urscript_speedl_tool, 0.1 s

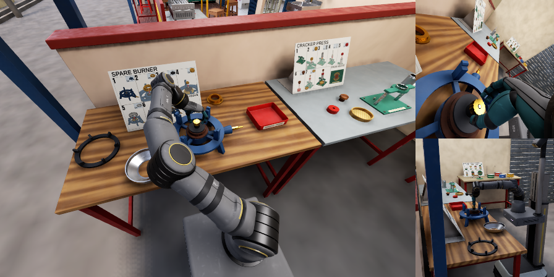R -48 488 508, 0 100 0, 100 0 5, 39, tips 13 14 105, 18 65 105, 3 65 105. Base. Camera 1455, 0 77 64, 100 0 0

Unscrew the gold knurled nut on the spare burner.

speedl(in_tool([0.000, 0.000, 0.000, 0.00, 0.00, 0.00]), a=5)
rq_move(133)
set_thumb([0.000, 0.000, 0.000])
set_index([0.000, 0.000, 0.000])
set_middle([0.000, 0.000, 0.000])
set_base([0.000, 0.000, 0.00])
